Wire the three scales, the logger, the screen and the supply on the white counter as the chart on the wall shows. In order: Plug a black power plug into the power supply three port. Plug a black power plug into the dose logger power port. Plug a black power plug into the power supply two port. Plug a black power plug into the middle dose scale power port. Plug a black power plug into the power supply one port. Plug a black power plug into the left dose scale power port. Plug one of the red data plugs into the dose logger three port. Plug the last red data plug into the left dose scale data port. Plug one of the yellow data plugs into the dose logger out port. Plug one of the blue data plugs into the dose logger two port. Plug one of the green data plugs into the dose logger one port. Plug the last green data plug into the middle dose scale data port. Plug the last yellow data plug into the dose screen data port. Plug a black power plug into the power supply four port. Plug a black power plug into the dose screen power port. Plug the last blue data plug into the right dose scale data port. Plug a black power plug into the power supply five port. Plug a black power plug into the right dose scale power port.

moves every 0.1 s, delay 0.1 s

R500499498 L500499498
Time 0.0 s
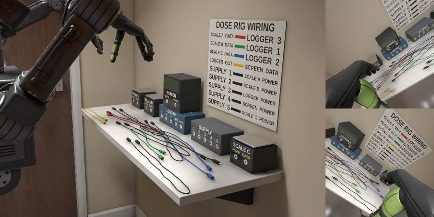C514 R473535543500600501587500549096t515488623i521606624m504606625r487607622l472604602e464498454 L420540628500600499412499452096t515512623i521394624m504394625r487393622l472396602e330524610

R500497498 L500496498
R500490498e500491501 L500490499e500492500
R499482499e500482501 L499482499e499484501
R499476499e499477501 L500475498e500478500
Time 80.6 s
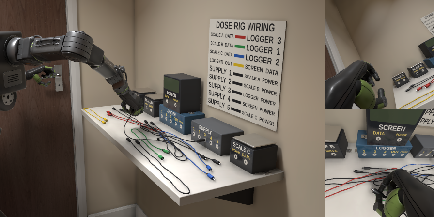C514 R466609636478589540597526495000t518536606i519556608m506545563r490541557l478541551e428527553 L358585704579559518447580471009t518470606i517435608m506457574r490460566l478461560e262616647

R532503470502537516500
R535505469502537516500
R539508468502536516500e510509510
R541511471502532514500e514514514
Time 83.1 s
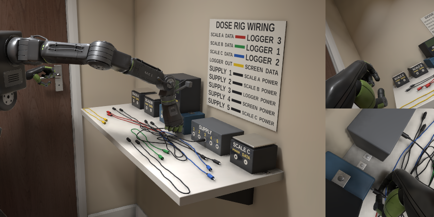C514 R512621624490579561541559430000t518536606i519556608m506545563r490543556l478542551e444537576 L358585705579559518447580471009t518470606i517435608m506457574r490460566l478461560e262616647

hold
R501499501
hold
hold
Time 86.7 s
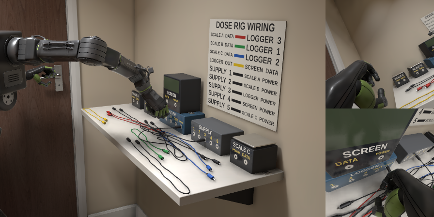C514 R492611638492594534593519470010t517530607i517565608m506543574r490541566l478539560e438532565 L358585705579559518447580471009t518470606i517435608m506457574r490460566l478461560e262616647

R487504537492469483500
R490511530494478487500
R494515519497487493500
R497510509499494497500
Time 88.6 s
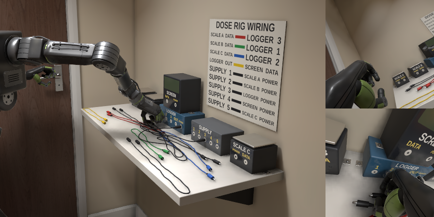C514 R488626658505597522600495500010t517530607i517565608m506543574r490540566l478539560e446539584 L358585705579559518447580471009t518470606i517435608m506457574r490460566l478461560e262616647

hold
hold
hold
R499499499t500505500i501495500
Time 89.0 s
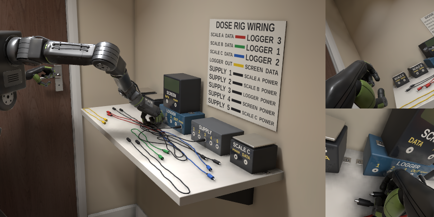C514 R488627658505597522600495500010t518530606i517565608m506543574r490540566l478539560e446539584 L358585705579558518447580471009t518470606i517435608m506457574r490460566l478461560e262616647

R499498499
Ri501495500
R500498500i500495500
Ri500495500
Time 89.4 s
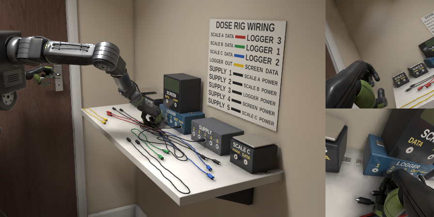C514 R488627657505597522600495500004t518533606i518561608m506543574r490540566l478539560e446539584 L358585705579559518447580471009t518470606i517435608m506457574r490460566l478461560e262616647

Rt500498500i500499499
Rt501509495i502490494m500500499r500500498l501501498
Rt502519489i504481487m500500497r500500497
Rt503525484i505477483l501501497
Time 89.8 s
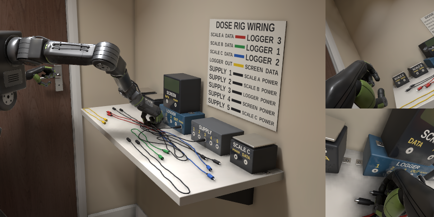C514 R488627657505597522600495500002t518534606i518557607m506543574r490540566l478539560e446539584 L358585705579559518447580471009t518470606i517435608m506457574r490460566l478461560e262616647

Rm500500497r500500497l501500497
Rt502524484i505477483m500500497r500500497
Rm500500497l500500498
Rt502524483i505476482m500500497r500500497l500500498
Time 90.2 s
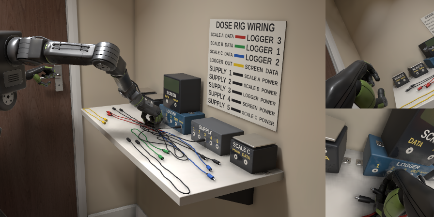C514 R488627657505597522600495500000t519536606i519556608m506544570r490540562l479540556e446539584 L358585705579559518447580471009t518470606i517435608m506457574r490460566l478461560e262616647

R499497499i506476481m500500497l500500498
R498484498500501499500
R498469496500503499500t503525482i506475480m500500497r500501497l500501498
R496462480500508499500
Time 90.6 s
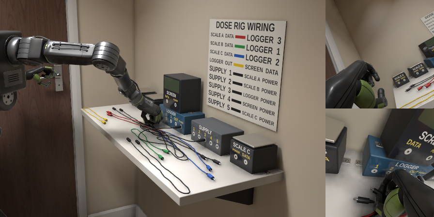C514 R488625657506597522600494499000t519537606i519556608m507544566r490540559l479540554e446538583 L358585705579559518447580471009t518470606i517435608m506457574r490460566l478461560e262616647

R494464460499514499500e485491464
R495474446498519498500m500501498r500501499l500501499
R497485439498522497500
R505492438497524497500
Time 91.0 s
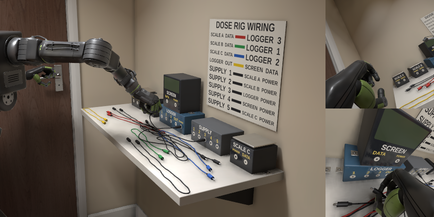C514 R487610642512597519598492480000t519537606i518556609m507544564r490541557l478541552e440534569 L358585705579559518447580471009t518470606i517435608m506457574r490460566l478461560e262616647

R513495440497526497500r500501499l500501499
R520498442497527497500
R525500444497527497500e496501494
R527502444497526497500e499504498
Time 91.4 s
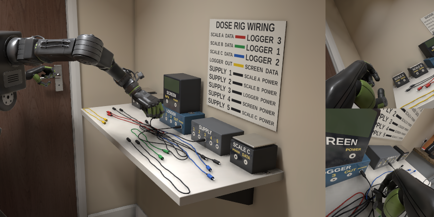C514 R493608615522597509583486446000t519537606i518556609m507545563r490542556l478542551e435530561 L358585704579558518447580471009t518470606i517435608m506457574r490460566l478461560e262616647

R528504445497524497500
R530507448498521497500
R531511453498518497500
R529514469498513498500
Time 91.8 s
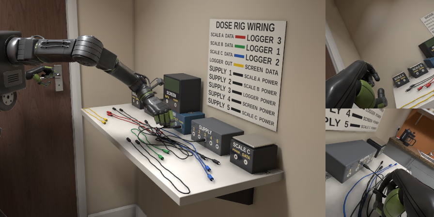C514 R507611591527596497557482420000t519537606i518556609m507545563r490542556l478542551e435532561 L358585704579558518447580471009t518470606i517435608m506457574r490460566l478461560e262616647

R524515489499507499500
R514510500
hold
R499498501
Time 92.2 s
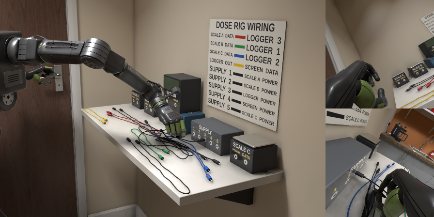C514 R517617583528596493546480414000t519537606i518556609m507545563r490542556l478542551e440535569 L358585704579559518447580471009t518470606i517435608m506457574r490460566l478461560e262616647

R499498500
hold
hold
R500499501
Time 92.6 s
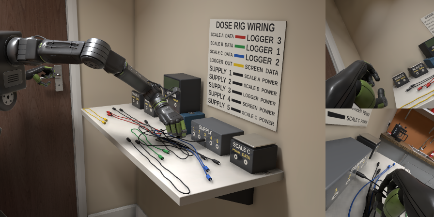C514 R518617583528596492546479414000t519537606i518556609m507545563r490542556l478542551e440535569 L358585704579558518447580471009t518470606i517435608m506457574r490460566l478461560e262616647

R506500505499499500500
R514501509499498501500
R518502512499497501500
R518502512499498501500
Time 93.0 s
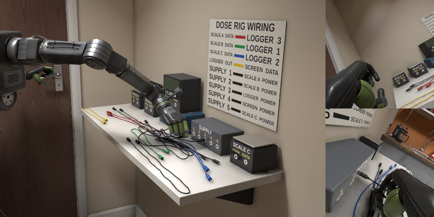C514 R521618585528596492548479415000t519537606i518556609m507545563r490542556l478542551e442536572 L358585704579558518447580471009t518470606i517435608m506457574r490460566l478461560e262616647

R515503509500499501500
R512504507500499500500
R508503505
R506501504
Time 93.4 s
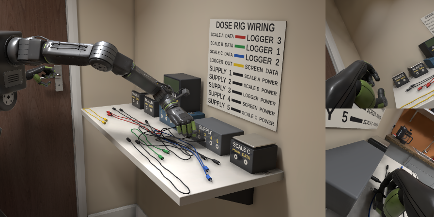C514 R528620589526596492550479416000t519537606i518556609m507545563r490542556l478542551e445539580 L358585705579559518447580471009t518470606i517435608m506457574r490460566l478461560e262616647

R505500503
R505499503
R505499504500504499500
R505499505501507498500
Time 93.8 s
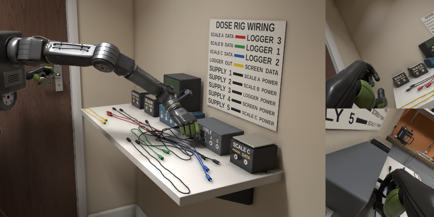C514 R531621590527596492550479416000t519537606i518556609m507545563r490542556l478542551e446540584 L358585705579558518447580471009t518470606i517435608m506457574r490460566l478461560e262616647

R506499506501509498500
R507499507501510498500
R508500508501509498500
R508500507501508498500
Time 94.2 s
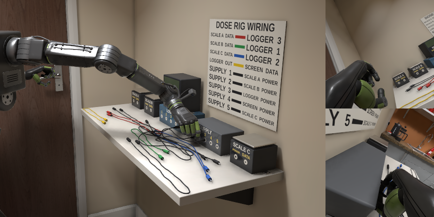C514 R532621592528595490538479410000t517537606i518557609m507545563r490542556l478542551e448543592 L358585704579558518447580471009t518470606i517435608m506457574r490460566l478461560e262616647

R507499507501505499500
R506500506500501500500
R503500503500494501500
R500500501500489502500
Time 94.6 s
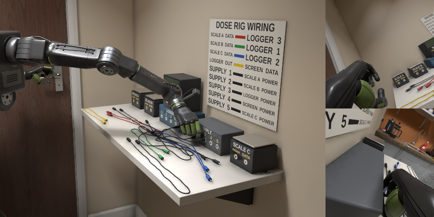C514 R533621592528595488531479407000t514538606i518557610m507545563r490542556l478542551e449545597 L358584704579558518447580471009t518470606i517435608m506457574r490460566l478461560e262616647

hold
R501499503500497501500
hold
hold
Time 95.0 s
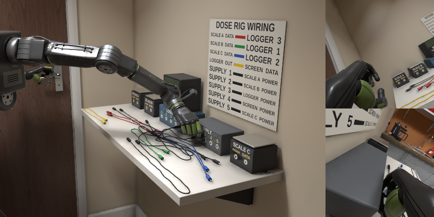C514 R533621592527596490540479411000t515538606i518557609m507545563r490542556l478542551e448543592 L358585704579558518447580471009t518470606i517435608m506457574r490460566l478461560e263616647

R498499502t503513492i503485491
R495499501t500500499i500499500
R495499501t499498500i499502500
Rt499496500i499504500
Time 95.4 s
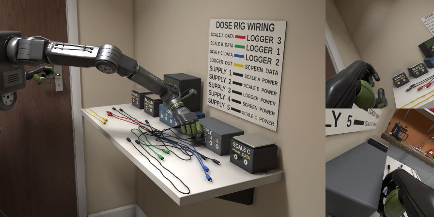C514 R532621592528596491541479411000t516537606i519557610m507545563r490542556l478542551e448542590 L358585704579559518447580471009t518470606i517435608m506457574r490460566l478461560e262616647

Rt499491500i499509499m500499503r500499502l500499501
R496497500t501492502i499508498m500500506r500497503l501498505
R488489495t502496500m500500506r500499506l500499503
R478481490t502500500i500500499m500500506r500499504l501498505
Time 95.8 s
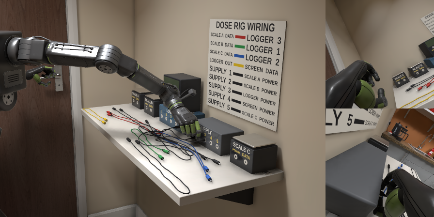C514 R532621592527596490541479411010t515529606i517565609m507544566r490541558l478541552e448541589 L358585705579559518447580471009t518470606i517435608m506457574r490460566l478461560e262616647

R465478488500496500500m500500505r500500503l500500503e483486450
R455479490501491501500i500497500m500499505r500500502l500500503e475488444
R451484506501485502500r500500502l500500502e474488453
R453488527501479503500i500499500r500500502e478490466
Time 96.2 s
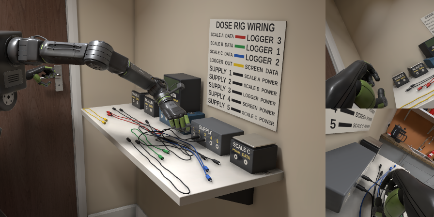C514 R518612588528596492547480414010t517529606i517565608m507544573r490540562l478540557e440536569 L358585705579559518447580471009t518470606i517435608m506457574r490460566l478461560e262616647

R458492542502474503500r500500502
R463495548502470503500r500500502l501500501
R467498551502468504500
R469499552502467504500
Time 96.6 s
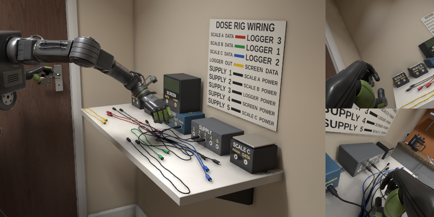C514 R500608603525597504575483437009t517529606i517565608m507543574r490540565l478540558e433532558 L358585704579558518447580471009t518470606i517435608m506457574r490460566l478461560e262616647

R472499554502466504500r500500501l500499501
R475500555502466504500
R479501557503468504500
R483503559503470503500e512506515
